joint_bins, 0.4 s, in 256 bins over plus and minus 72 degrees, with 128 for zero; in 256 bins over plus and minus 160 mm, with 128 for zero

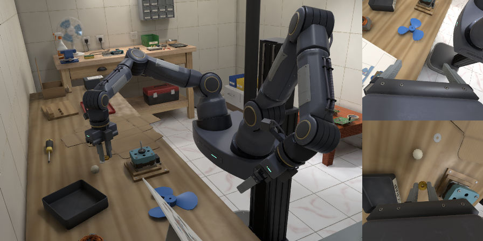R joints 6 63 44 69 -59 78 -71, 573 -64 92, -1 0 -100, -90 -44 1, 22. L joints 90 10 30 104 16 78 -137, 262 426 177, 22 -61 -76, -94 -34 0, 110. Torso joints 498. Base. Camera 706 988 640, -36 -85 -38, -91 41 -5

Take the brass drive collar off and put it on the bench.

128 141 122 118 124 120 123 37 128 128 128 128 128 128 128 255 128 128 128 128
